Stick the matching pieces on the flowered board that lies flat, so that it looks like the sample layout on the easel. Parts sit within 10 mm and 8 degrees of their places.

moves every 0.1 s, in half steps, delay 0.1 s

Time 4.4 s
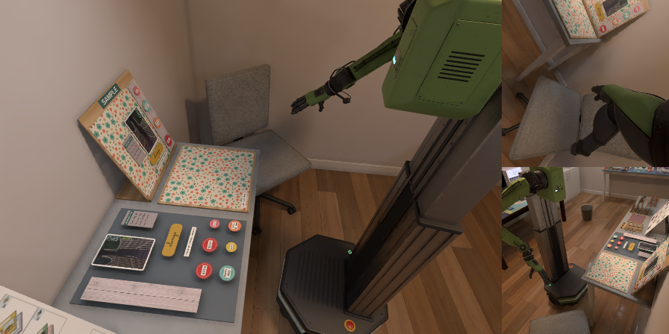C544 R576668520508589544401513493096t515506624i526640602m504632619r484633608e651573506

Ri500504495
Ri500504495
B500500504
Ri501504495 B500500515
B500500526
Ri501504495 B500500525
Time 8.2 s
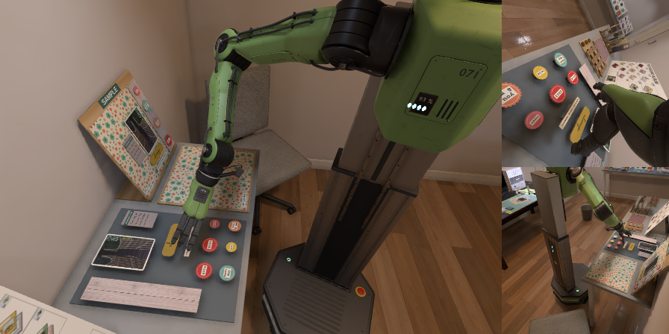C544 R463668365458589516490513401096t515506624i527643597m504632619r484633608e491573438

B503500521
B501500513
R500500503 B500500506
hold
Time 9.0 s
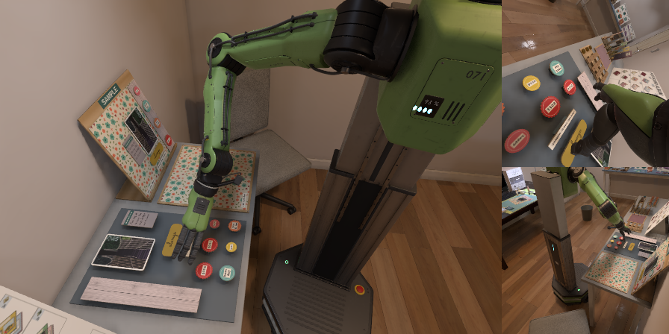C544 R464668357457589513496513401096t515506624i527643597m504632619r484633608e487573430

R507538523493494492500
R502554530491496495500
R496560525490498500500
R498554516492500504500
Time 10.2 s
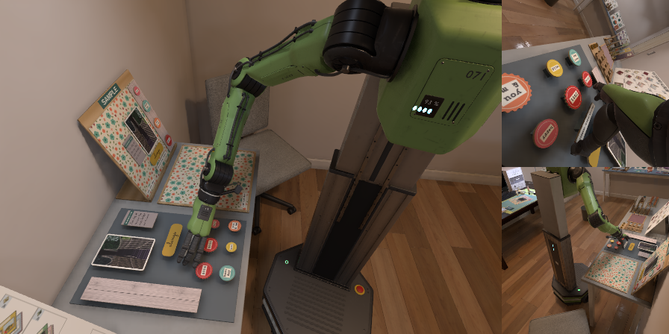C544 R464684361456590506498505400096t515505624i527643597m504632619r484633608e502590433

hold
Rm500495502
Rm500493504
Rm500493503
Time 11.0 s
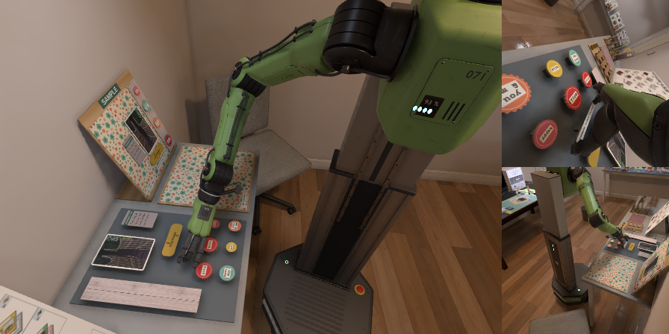C544 R464684361456590506498505400096t515506624i527643597m504619625r484633608e502589433

Rm500493502
Rm500493502
Rm500493502
Rm500493502
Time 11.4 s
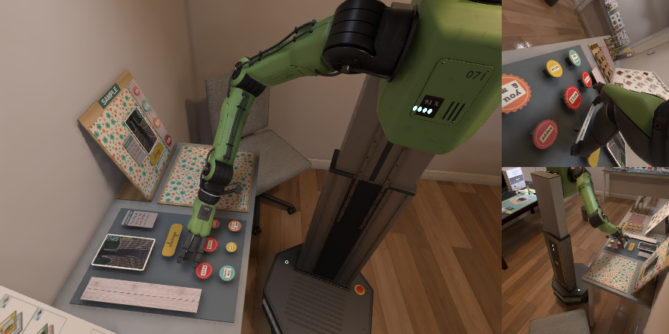C544 R464684361456590506498505400096t515504624i527643597m504615626r484633608e502589433

hold
Rt500504500m500495501
R500498500
R503484500501496498500
R510468500501492496500
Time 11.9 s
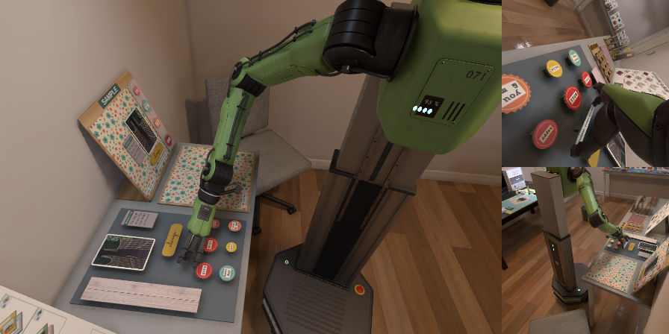C544 R464683361456590506498505400096t515503624i527643597m503614626r484633608e501588434

R524460501504484495500
R540462504507474495500
R552468505507470495500
R556476506505468497500
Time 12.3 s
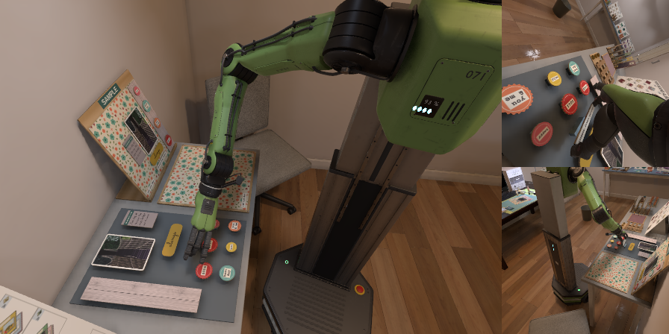C544 R470676361458591502513508401096t515503624i527643597m503614626r484633608e493576435

R558482510505466497500
R557486512504466498500
R553488511502470497500
R543490511501474498500
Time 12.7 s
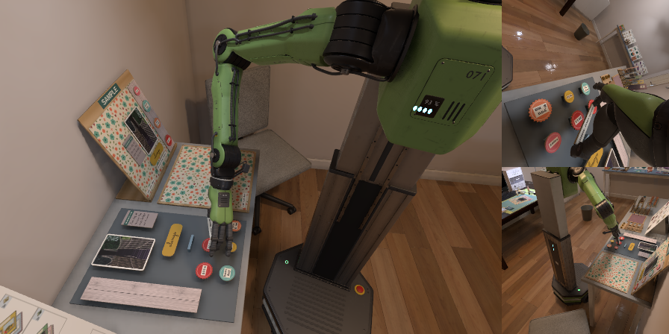C544 R482672363460592495536511407096t515503624i527643597m503614626r484633608e490570435

R525494507501484498500
R510498503
hold
hold
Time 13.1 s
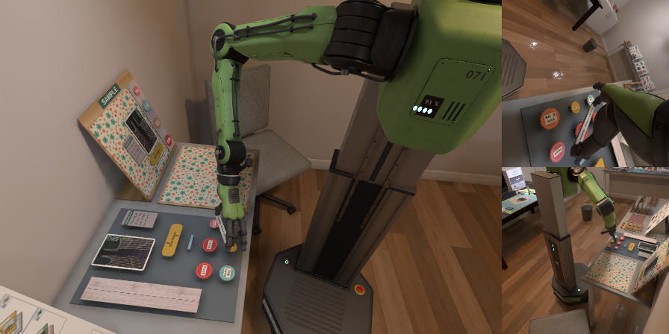C544 R487671364461592492545511411096t515503624i527643597m503614626r484633608e489568435

hold
B500500492
B499500479
B497500462
B496500449
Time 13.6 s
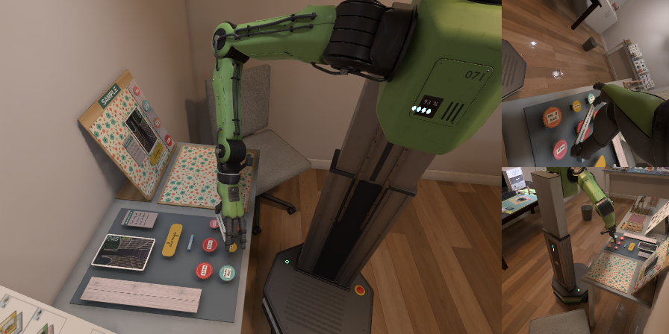C544 R486671366461592493542511410096t515503624i527643597m503614626r484633608e491568438

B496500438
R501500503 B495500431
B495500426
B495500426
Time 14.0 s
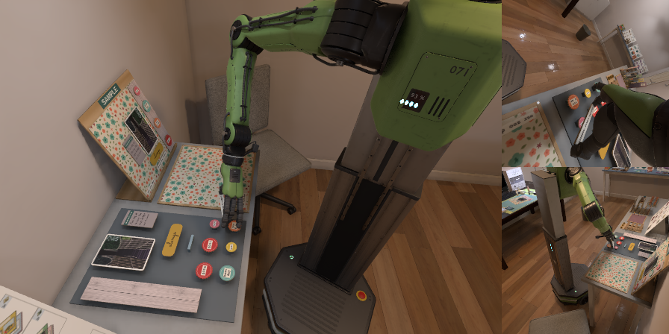C544 R486671391461592501524511404096t515503624i527643597m503614626r484633608e507568462

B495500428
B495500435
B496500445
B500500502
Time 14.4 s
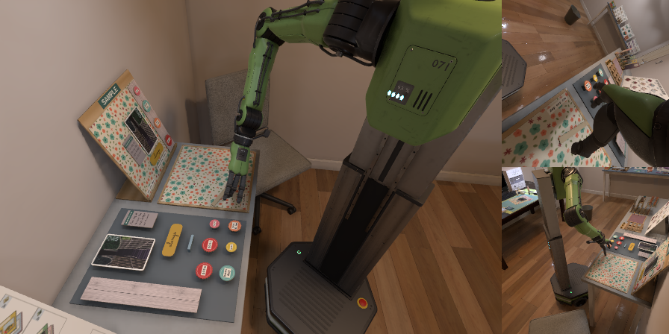C544 R492671414462592509504511401096t515507624i527643597m503609627r484633608e525568479

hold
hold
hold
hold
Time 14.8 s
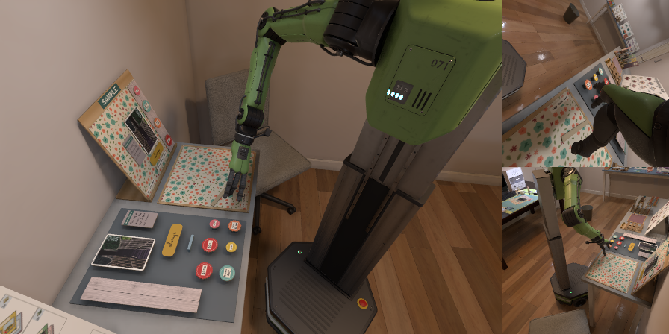C544 R490672411462592508507511401096t515507624i527643597m503609627r484633608e521568476

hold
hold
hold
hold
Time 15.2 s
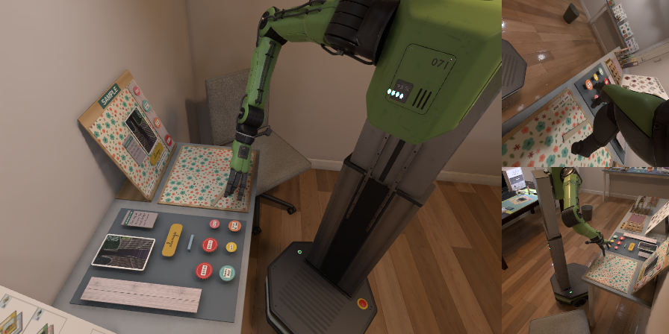C544 R491671412462592508506511401096t515507624i527643597m503609627r484633608e521568476

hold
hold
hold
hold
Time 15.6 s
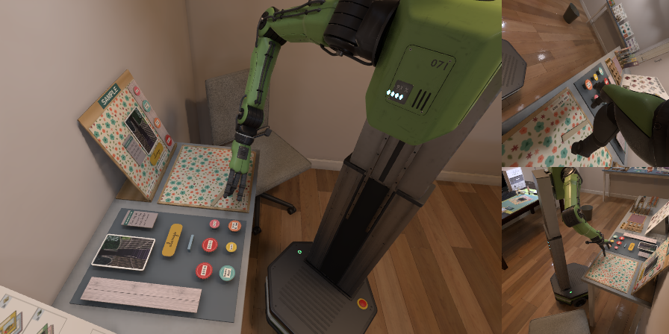C544 R491671412462592508506511401096t515507624i527643597m503609627r484633608e521568476

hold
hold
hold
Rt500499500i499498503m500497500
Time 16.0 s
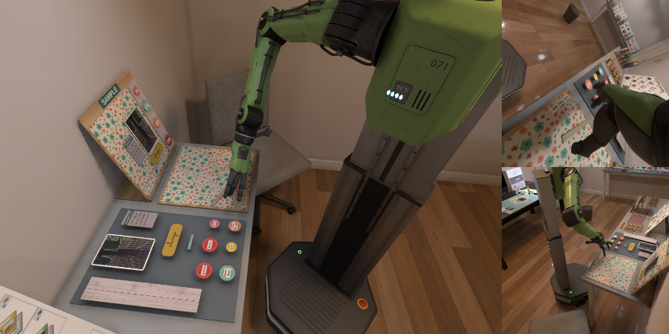C544 R491671411462592508506511401096t515507624i527643597m503609627r484633608e521568476

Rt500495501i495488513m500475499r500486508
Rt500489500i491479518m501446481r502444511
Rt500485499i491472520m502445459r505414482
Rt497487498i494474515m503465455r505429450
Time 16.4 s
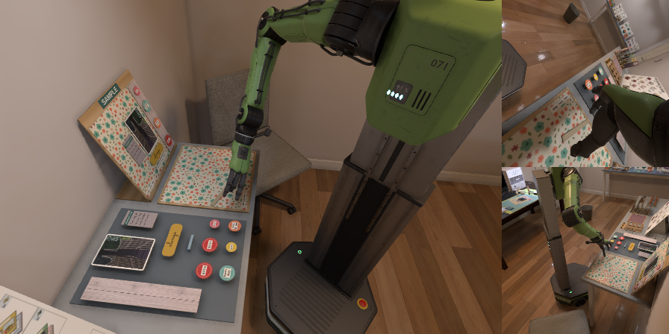C544 R491671411462592508506511401082t515499625i519627612m504565616r485593621e521568476

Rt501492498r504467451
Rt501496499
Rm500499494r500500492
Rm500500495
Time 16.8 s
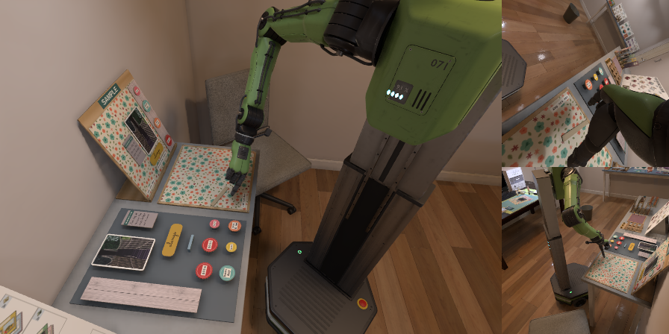C544 R491671411462592508506511401071t515489623i515606624m506544579r490540568e521568476

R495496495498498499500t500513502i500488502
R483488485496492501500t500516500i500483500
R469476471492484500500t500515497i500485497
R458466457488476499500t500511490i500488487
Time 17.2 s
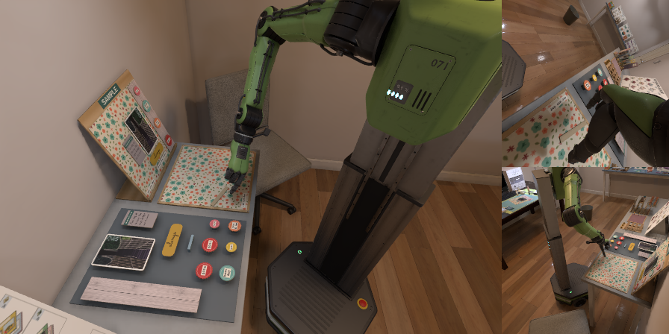C544 R488670409461592504510509401051t515502624i515591625m506544574r490540566e516565474

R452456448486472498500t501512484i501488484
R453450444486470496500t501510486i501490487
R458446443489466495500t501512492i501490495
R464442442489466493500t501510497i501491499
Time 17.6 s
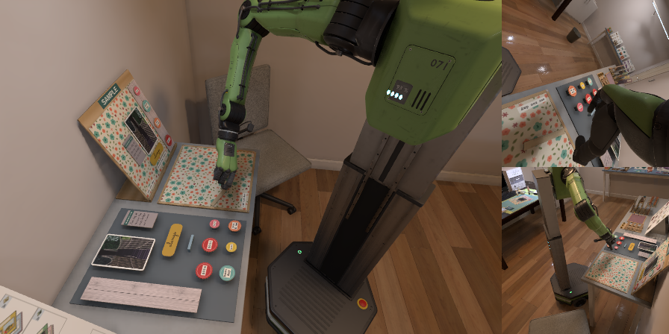C544 R479660398464593487531499405028t517516608i516576608m506544574r490540566e499555465

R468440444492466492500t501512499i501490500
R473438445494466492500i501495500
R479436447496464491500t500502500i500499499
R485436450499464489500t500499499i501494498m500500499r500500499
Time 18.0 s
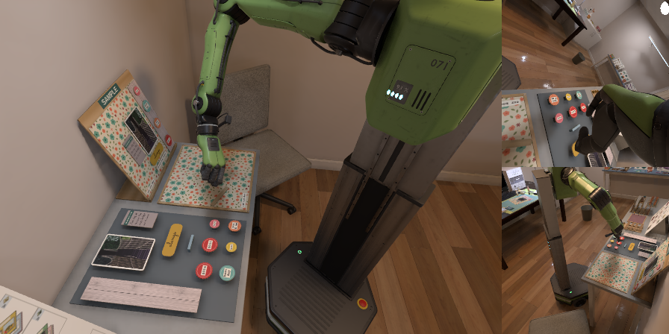C544 R473649387473593476551493414011t517528606i518566608m506544574r490540566e489546456

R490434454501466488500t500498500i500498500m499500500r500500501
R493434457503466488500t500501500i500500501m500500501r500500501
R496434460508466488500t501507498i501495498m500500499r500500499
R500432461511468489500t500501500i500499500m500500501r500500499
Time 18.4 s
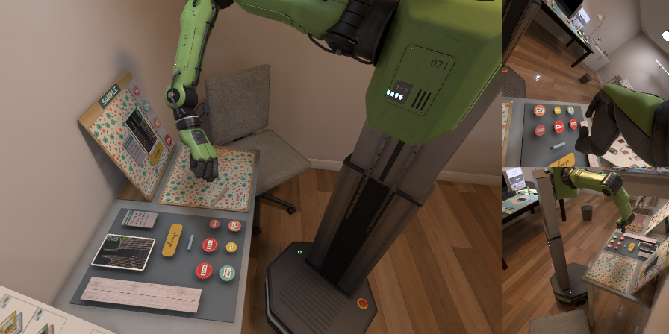C544 R471634376490595472572488432010t517529606i518564607m506544574r490540566e478529436

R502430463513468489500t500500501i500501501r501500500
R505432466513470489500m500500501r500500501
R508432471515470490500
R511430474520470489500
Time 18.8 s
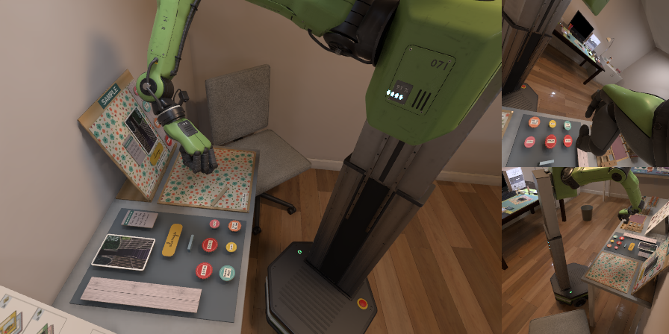C544 R472621369502598479584487447008t518530606i518563608m506544575r490540566e475519423

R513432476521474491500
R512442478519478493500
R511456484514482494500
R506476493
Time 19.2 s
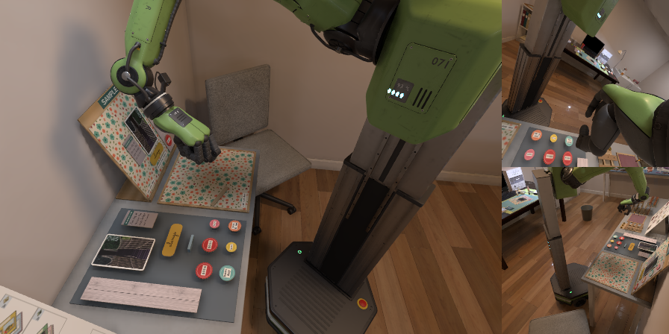C544 R475607365510599494592488462009t518530607i518564608m506544575r490540566e477508407

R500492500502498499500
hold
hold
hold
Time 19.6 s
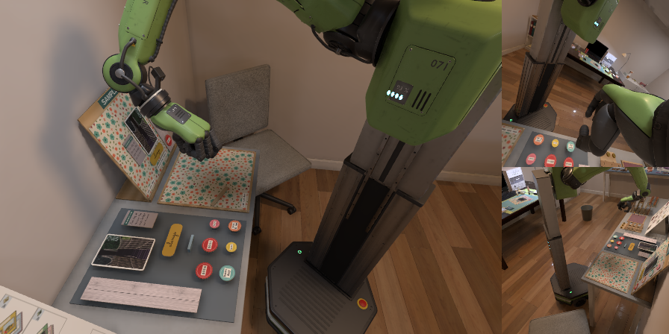C544 R476604364512599499593488466009t518530607i518564608m506544575r490540566e478506403

R502500499
B500500492
B500500476
B500500457
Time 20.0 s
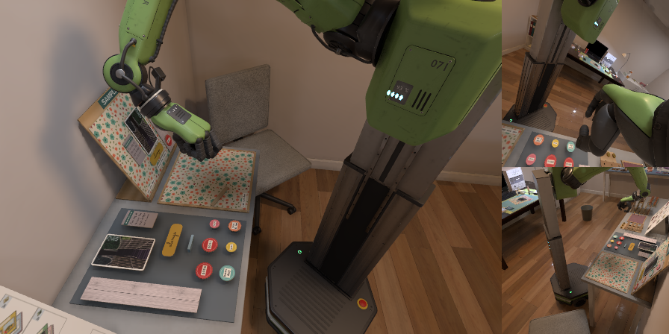C544 R476605365512599499593488465009t518530607i518564608m506544575r490540566e478506404

R499500504 B500500443
B500500438
B500500441
B500500452
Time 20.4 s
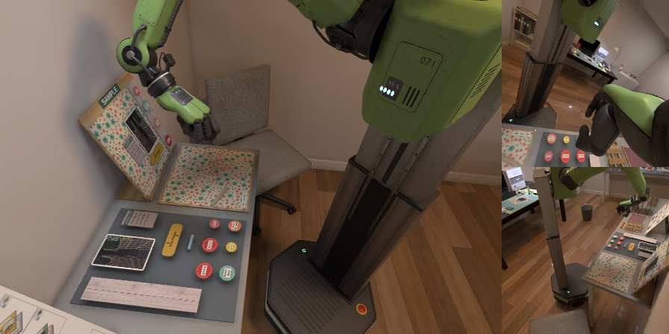C544 R474605383512599497587488452009t518530607i518564608m506544575r490540566e482506422

B500500469
hold
R500498496
hold
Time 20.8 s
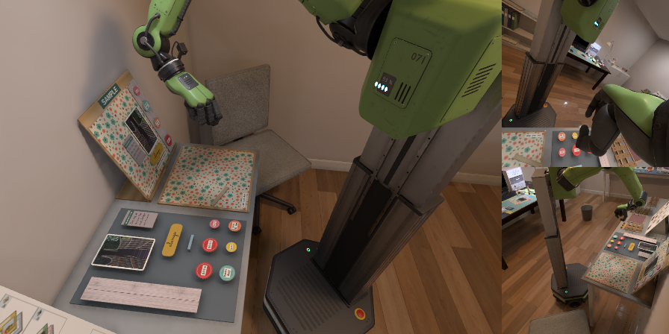C544 R474605396511599495581488443009t518530607i518564608m506544575r490540566e486506433

R500500498
hold
hold
hold
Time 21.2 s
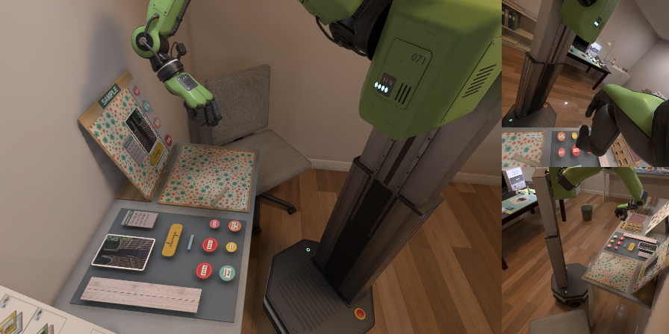C544 R474604395511599496582488444009t518530607i518564608m506544575r490540566e486506433

hold
hold
R500506500
R500514500e500514500
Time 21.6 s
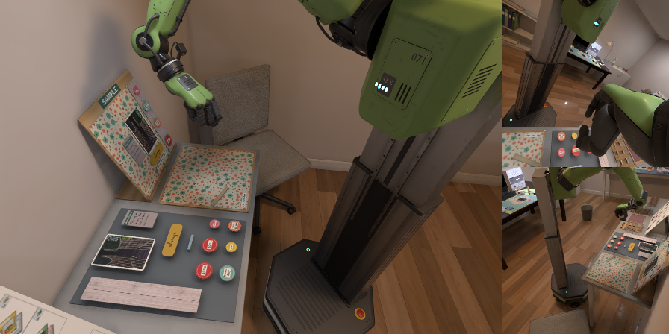C544 R474604395511599496582488444009t518530607i518564608m506544575r490540566e486506433

R500524500e502526500
R500532498e502534500
R500538498e500540500
R500548498e500546500
